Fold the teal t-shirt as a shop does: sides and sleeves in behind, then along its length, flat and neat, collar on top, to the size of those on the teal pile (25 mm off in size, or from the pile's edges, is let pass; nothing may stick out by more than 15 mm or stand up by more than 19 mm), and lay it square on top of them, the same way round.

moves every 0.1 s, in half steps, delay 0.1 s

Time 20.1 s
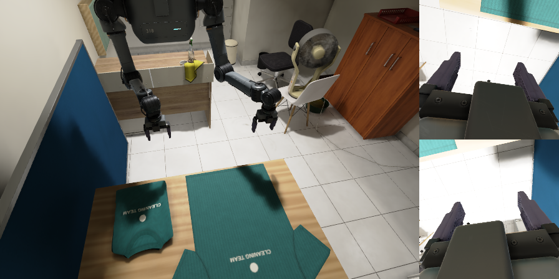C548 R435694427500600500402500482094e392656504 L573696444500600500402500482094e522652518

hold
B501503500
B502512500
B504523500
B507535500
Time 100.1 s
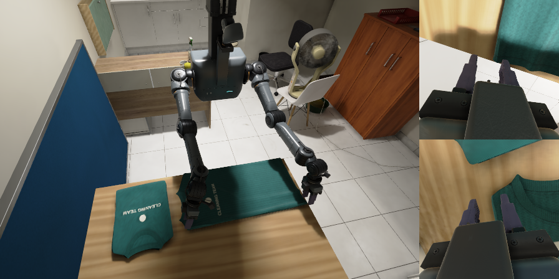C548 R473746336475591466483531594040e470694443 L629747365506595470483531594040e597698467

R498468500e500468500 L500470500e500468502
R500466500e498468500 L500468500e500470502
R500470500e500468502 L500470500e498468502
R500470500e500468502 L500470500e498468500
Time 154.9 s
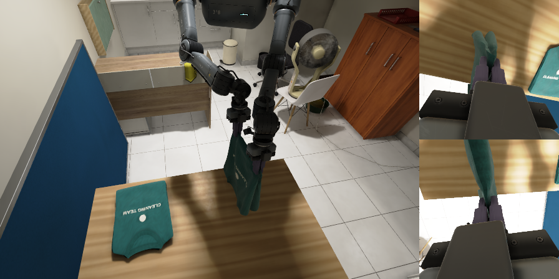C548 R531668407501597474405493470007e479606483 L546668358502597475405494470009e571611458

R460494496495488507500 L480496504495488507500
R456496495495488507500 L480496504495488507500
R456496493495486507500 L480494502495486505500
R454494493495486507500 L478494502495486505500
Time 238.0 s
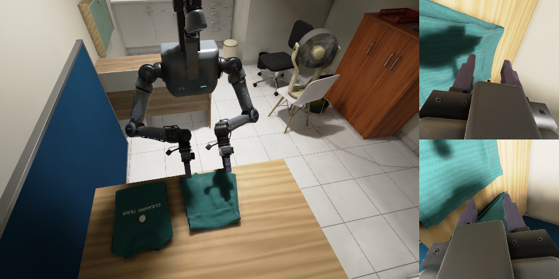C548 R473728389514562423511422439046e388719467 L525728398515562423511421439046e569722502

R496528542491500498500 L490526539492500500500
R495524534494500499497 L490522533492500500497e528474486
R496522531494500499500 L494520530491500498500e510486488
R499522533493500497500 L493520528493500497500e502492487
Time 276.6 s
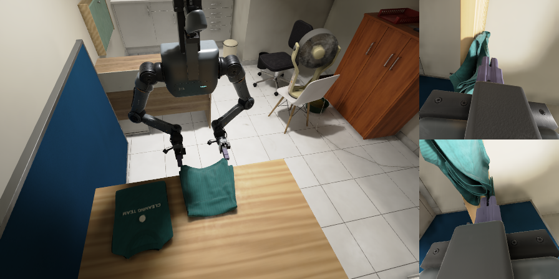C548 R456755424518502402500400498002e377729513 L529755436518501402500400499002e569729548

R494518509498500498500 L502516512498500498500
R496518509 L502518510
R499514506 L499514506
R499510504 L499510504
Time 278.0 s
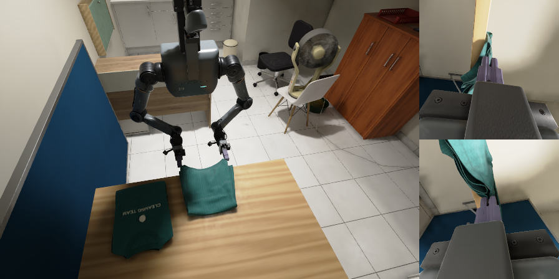C548 R455760427518496402499400504002e379730515 L529761439518496402499400504002e567730550

R503516495483500497500 L499516496483500497500
R503516495483500497500 L499516496483500497500
R501516496483500495500e541512512 L499516494483500495500e458514492
R501516496485500497500e542512518 L499516496485500495500e454512495
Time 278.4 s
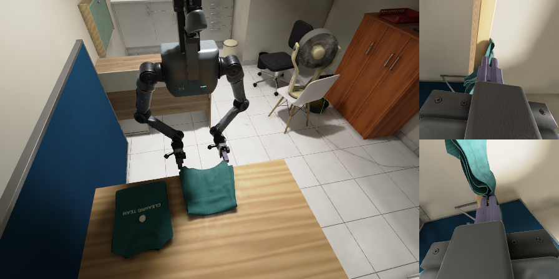C548 R455764425518483403497402517002e386732515 L529764438518483403497402517002e560732547

R502512500489500498500e535510513 L500512498487500498500e462510495
R502508500491500498528e526508509 L500508498492500500528e471508498
L500504498496500499500
R500502500
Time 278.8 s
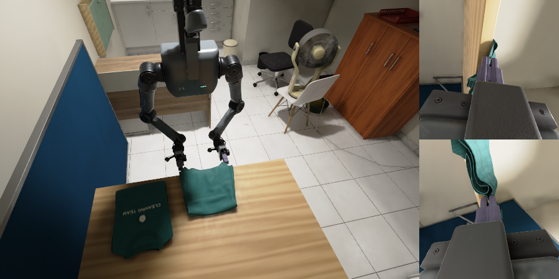C548 R455766425517474405495403525002e394734518 L529767437518474405495403526002e552734546

hold
hold
hold
R500500500500500500520 L500502500500500500519
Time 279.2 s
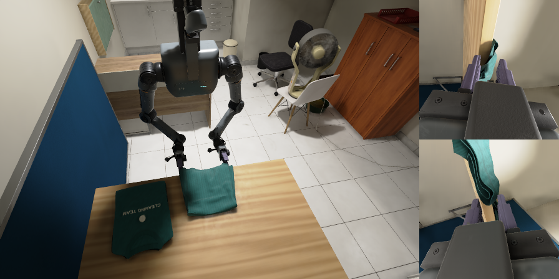C548 R455766425517474405495403525030e394734518 L529767438518474405495404526030e552735546

R500502500
R500504500500500500510 L500504502500500500510
R501502504498500500500 L499504504
R502502508496500501510 L495502507498500500509
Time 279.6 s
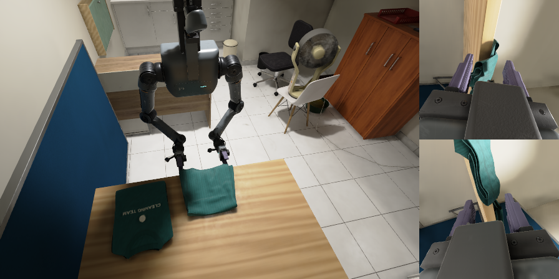C548 R455767425518474405495403525053e394735518 L529767438518474405495404526054e551735546

R502506512496502499500 L492504510496500499500
R503508516496502499506e524504520 L490508512494500499507
R506508517496500499500e525502521 L489510515494500499500e465504507
R508508517494500499500e526502519 L486510513496500499500e462502512
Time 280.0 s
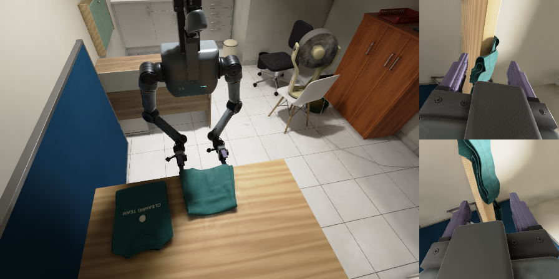C548 R456768428517471406495404529070e398735520 L527769440517470406494405529070e548735547

R511508514496500499500e528502515 L484508511496500499500e467502507
R515506513496500499500e525502513 L482506510496500499500e470502504
R518504511e526502509 L481504506
R518504511498500498500e526502505 L478504504498500500500
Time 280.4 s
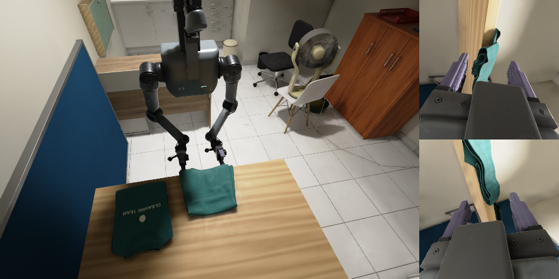C548 R459770431517467407494405532070e404736523 L523770443517467407494406532070e540736549

R516504507498500498500e521502502 L484502503498500498500
R511502504e515502501 L490502502498500498500
hold
hold
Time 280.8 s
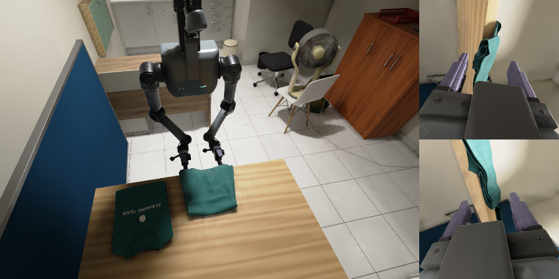C548 R462770433516466407494406533070e408736524 L520771443517466408493406534070e536736548

hold
hold
R500498498498500500500 L502498498
R499496494 L503498493498500500500
R500494490 L504496489
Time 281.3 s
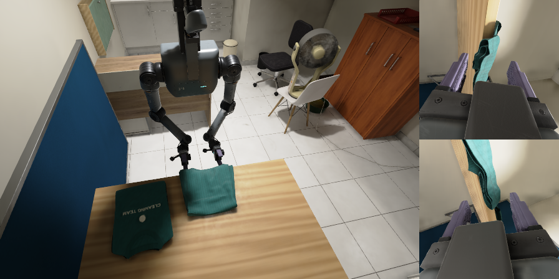C548 R462770433516466407494406534070e409736524 L520771443517466408493406534070e536736548

R499492486498500498500 L503496487498500500500
R499490484496500499500 L507494482496500499500
R498488482496500499500 L508492480496500499500
R498486478494500499500 L508492478496500499500
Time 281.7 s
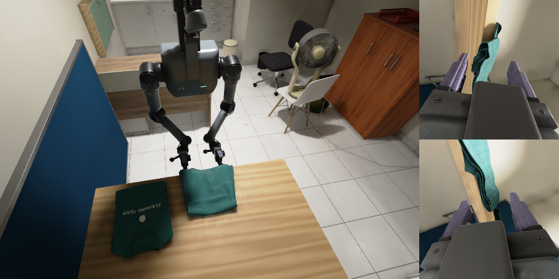C548 R462769430516464408493407536070e409736522 L521770440517463409493407536070e536736545

R500486478494500499500 L508490478494500499500
R502486479496500499500 L508488478494500499500
R502486481496500499500 L506488480
R503486483 L505488483498500498500
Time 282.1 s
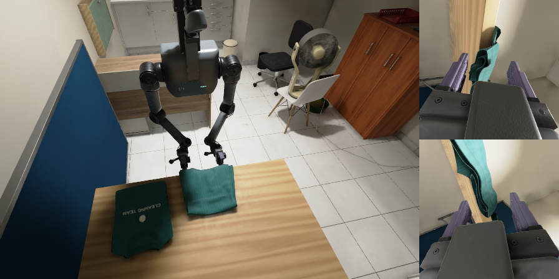C548 R461765425516460410493408539070e409737519 L523768435517459410493409540070e535737541

R505486485498500500494 L503488485498500498494
R502490489 L502490491
R500494498498498500486 L502492498498500500486
R501496504 L499494504
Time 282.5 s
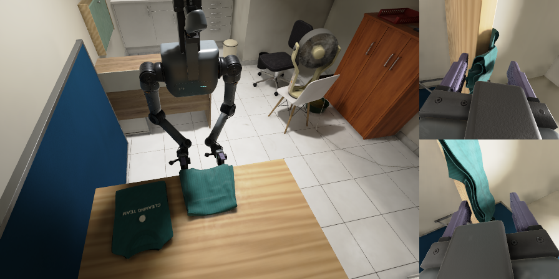C548 R462763422516458411493409541070e409737517 L524765432516458411492409541070e536737540

R499498506500500500481 L497496507500500500488
R498498509 L497496507
R500498508502500500490 L499496506502500500491
R499500506 L499496506
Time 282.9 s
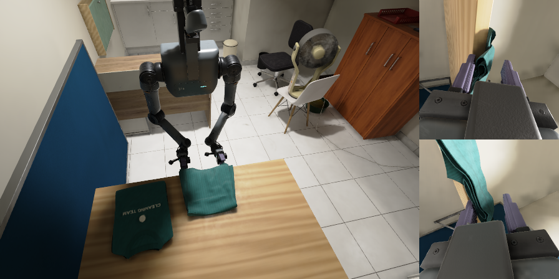C548 R462762423516458411493409541047e408737517 L524764433516457411492409542047e537737541

R499500504502500500491 L499498506502500502490
R499500504504500501500 L499498504504500501500
R499502504504500501491 L499498504504500501491
R499502504504500501500 L499500504504500501500
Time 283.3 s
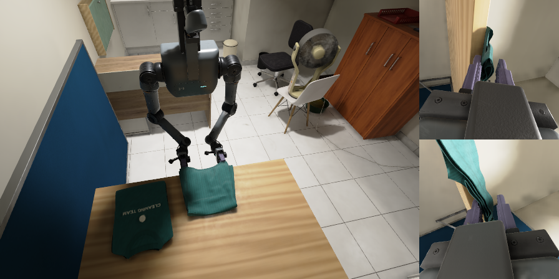C548 R462762424517460410493408539028e406736519 L523763434517460410492408540028e539736543

R500502502506500501492 L498500502506500501492
R500504502506500501500 L500500502506500501500
R498504502506500501497 L500500502506500501497
R500504500504500501500
